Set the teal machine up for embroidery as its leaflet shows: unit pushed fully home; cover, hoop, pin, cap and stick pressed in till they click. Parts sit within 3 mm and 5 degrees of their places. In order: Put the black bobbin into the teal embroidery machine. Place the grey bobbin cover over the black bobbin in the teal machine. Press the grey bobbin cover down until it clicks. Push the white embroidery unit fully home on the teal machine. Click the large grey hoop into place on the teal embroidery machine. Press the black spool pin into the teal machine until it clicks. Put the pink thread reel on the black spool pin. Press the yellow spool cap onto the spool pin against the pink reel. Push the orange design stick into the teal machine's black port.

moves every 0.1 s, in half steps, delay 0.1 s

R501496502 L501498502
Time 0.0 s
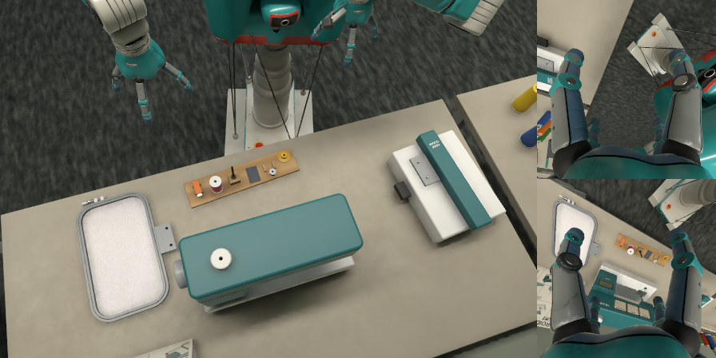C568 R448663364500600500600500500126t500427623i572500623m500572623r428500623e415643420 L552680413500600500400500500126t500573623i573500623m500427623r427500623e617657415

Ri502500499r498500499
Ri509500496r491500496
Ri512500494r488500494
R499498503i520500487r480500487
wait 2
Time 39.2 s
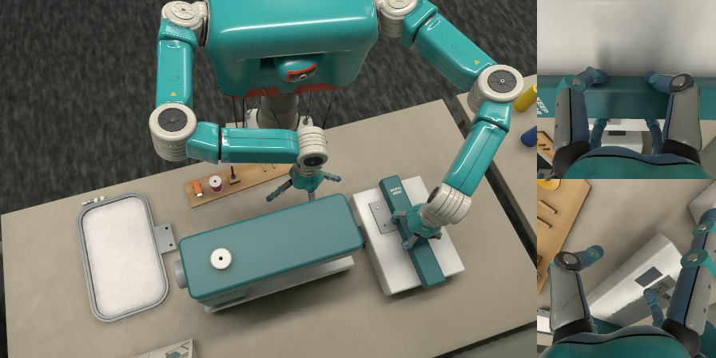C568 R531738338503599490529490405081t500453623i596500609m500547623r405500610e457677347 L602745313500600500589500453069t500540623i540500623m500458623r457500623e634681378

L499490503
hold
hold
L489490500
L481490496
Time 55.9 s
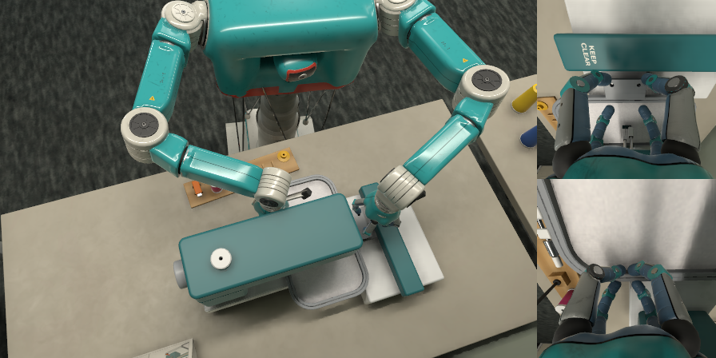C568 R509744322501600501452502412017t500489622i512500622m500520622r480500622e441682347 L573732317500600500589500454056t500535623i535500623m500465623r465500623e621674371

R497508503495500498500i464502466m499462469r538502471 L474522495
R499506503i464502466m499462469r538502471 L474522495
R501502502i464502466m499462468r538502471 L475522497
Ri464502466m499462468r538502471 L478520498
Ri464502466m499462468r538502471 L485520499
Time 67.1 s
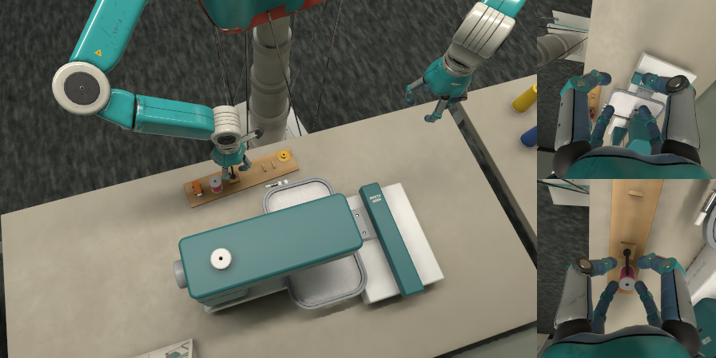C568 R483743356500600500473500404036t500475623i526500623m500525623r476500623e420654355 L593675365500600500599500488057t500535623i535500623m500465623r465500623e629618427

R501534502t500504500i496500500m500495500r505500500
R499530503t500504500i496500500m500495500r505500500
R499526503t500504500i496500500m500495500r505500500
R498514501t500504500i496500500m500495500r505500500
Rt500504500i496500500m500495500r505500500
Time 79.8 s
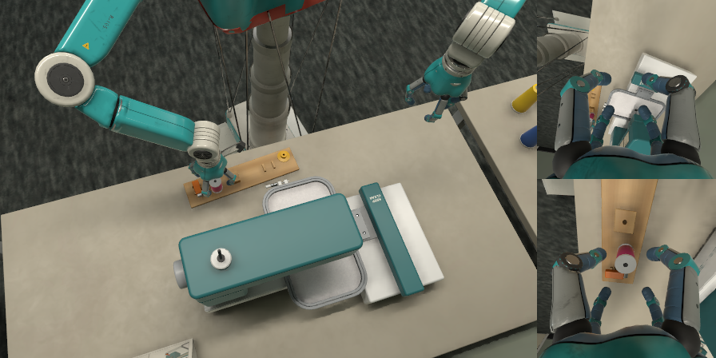C568 R471745348500600499473499404070t500459623i542500623m500542623r458500623e412649357 L593675365500600500599500488057t500535623i535500623m500465623r465500623e629618427

R501534502t500512500i488500500m500488500r512500500
R499528503t500512500i488500500m500488500r512500500
R499526503t500512500i488500500m500488500r512500500
R498514501t500501500i496500500m500496500r504500500
Rt500505498i492500497m500491497r509500497
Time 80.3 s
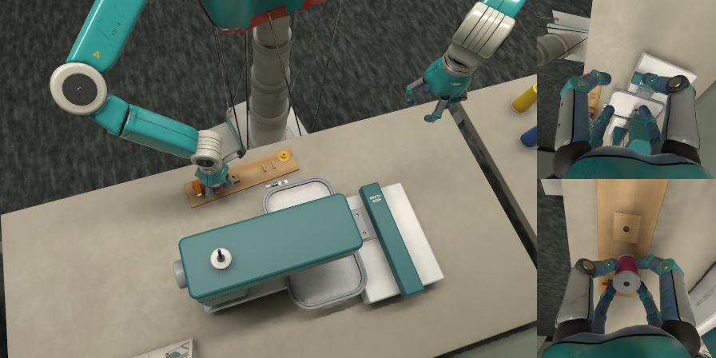C568 R471755348500600500474500403032t500479623i523500623m500524623r476500623e415656358 L593675365500600500599500488057t500535623i535500623m500465623r465500623e629618427

Rt500511494i484500492m500483492r516500492
Rt500517491i476500487m500476486r524500486
R501498502t500515492m500477487r523500487
Rr522500488
Rt500514493
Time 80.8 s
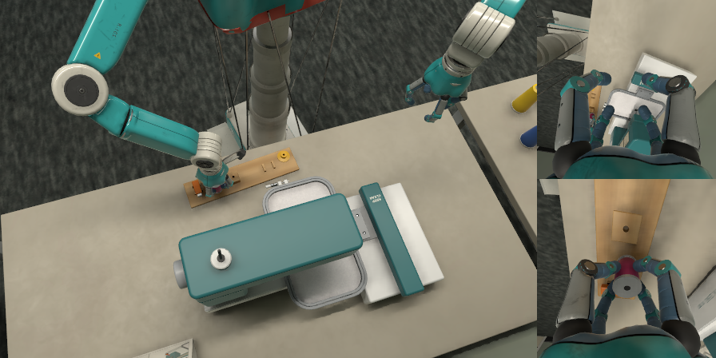C568 R471756348500600500474500403027t500481622i521500622m500521622r480500622e415656358 L593675365500600500599500488057t500535623i535500623m500465623r465500623e629618427

hold
hold
hold
hold
R498474501
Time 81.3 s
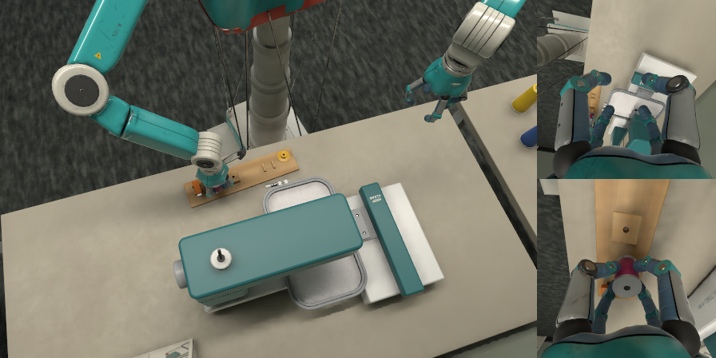C568 R471756348500600500474500403027t500481622i521500622m500521622r480500622e415656358 L593675365500600500599500488057t500535623i535500623m500465623r465500623e629618427

R499450498
R504428483
R507416467
R508408452
R510408447
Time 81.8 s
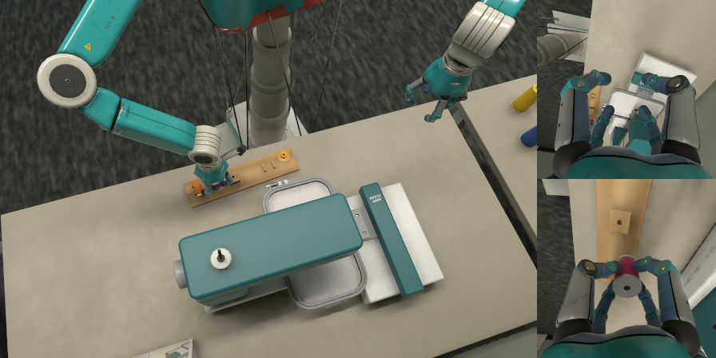C568 R472740343500600500474500403027t500481622i521500622m500521622r480500622e412645356 L593675365500600500599500488057t500535623i535500623m500465623r465500623e629618427

R511408444
R509408445
R509408445
R508408448
R508408448
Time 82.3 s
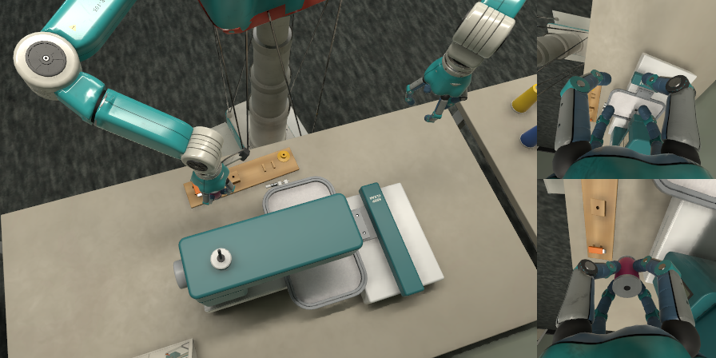C568 R475718330500600500474500403027t500481622i521500622m500521622r480500622e413635354 L593675365500600500599500488057t500535623i535500623m500465623r465500623e629618427

R508406448
R509406450500502500500
R507404450e518460491
R507404450
R506406448
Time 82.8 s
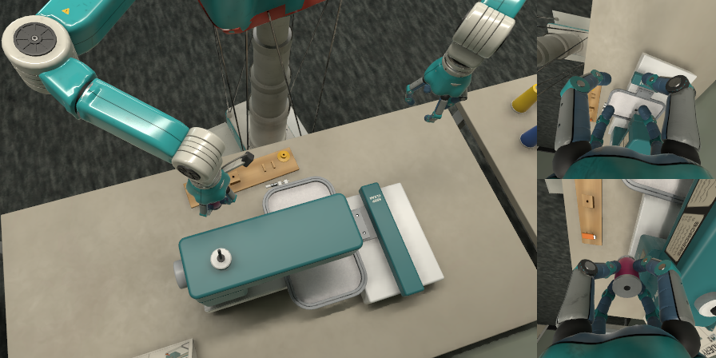C568 R478693316500600501473501404027t500481622i521500622m500521622r480500622e416625352 L593675365500600500599500488057t500535623i535500623m500465623r465500623e629618427

R509410443
R509414439
R511418434
R511422432i478501488r522501489
R510426430
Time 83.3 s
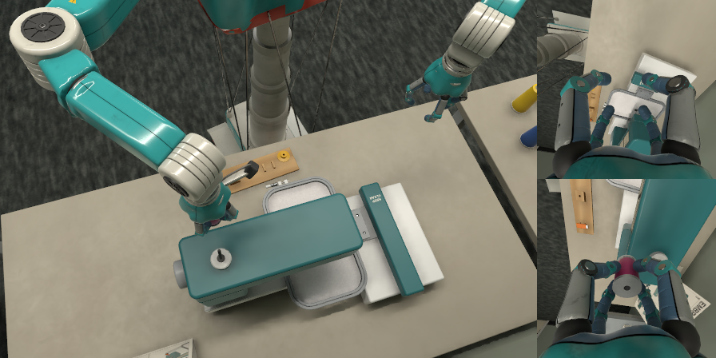C568 R481668298501600501474501404027t500481622i521500622m500521622r480500622e429617347 L593675365500600500599500488057t500535623i535500623m500465623r465500623e629618427

R511430432
R507446446
R504462464
R500480483i478501488r522501489
R499490496i478501488r522501489
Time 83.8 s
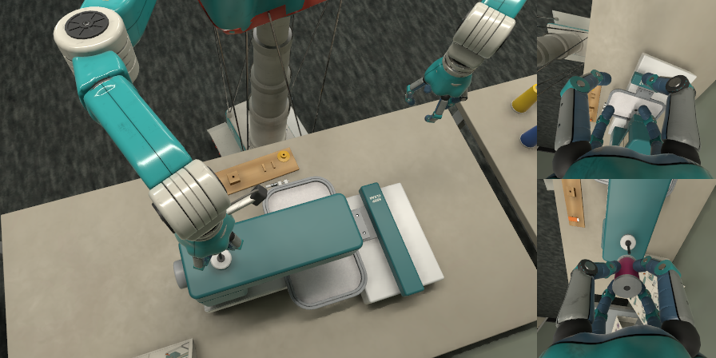C568 R483654284501600501474501403027t500481622i521500622m500521622r479500622e445613344 L593675365500600500599500488057t500535623i535500623m500465623r465500623e629618427

Ri478501489r522501489
Ri478501489r522501489
Ri478501489r522501489
Ri478501488r522501489
Ri478501488r522501489
R497498503i478502488r522502489
Ri478502488r522502489
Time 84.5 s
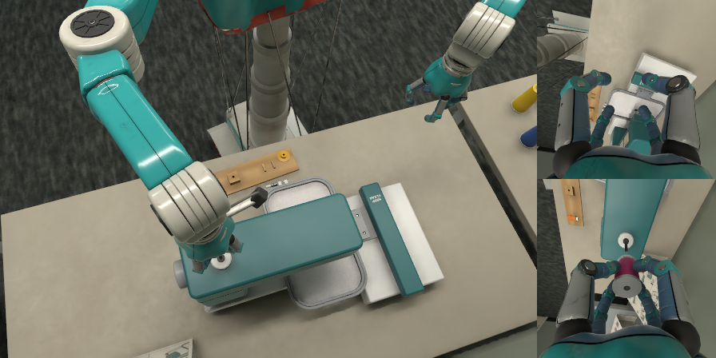C568 R483654284500600500474500404027t500481622i521500622m500521622r479500622e445613344 L593675365500600500599500488057t500535623i535500623m500465623r465500623e629618427

R499498503i478502488r522502489
Ri478502488r522502489
Ri478502488r522502489
R501504504i478502488r522502489
R504520505501500502500i478502488r522502489
R504530505i478502488r522502489
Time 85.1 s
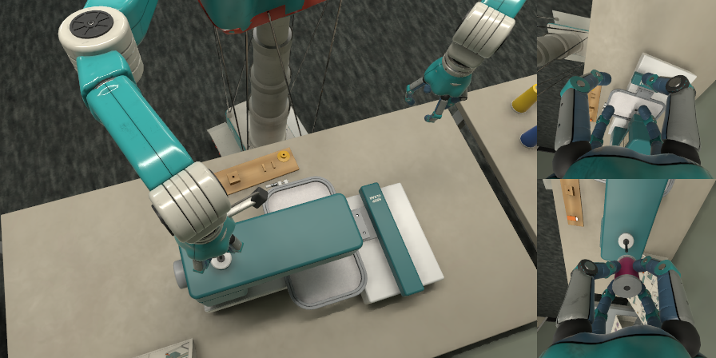C568 R483655284500600500474500404027t500481622i521500622m500521622r479500622e445613344 L593675365500600500599500488057t500535623i535500623m500465623r465500623e629618427

R506534504i478502488r522502489
R504530505i478502488r522502489
R502526506i478502488r522502489
R501518502i478502488r522502489
R501512502i478502488r522502489
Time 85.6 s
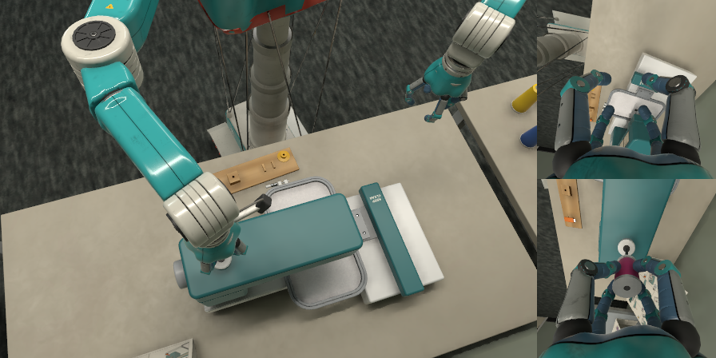C568 R485664284500600501474501404027t500481622i521500622m500521622r479500622e444617344 L593675365500600500599500488057t500535623i535500623m500465623r465500623e629618427

R499508503i478502488r522502489
Ri478502488r522502489
Ri478502488r522502489
Ri478502488r522502489
Ri478502488r522502489
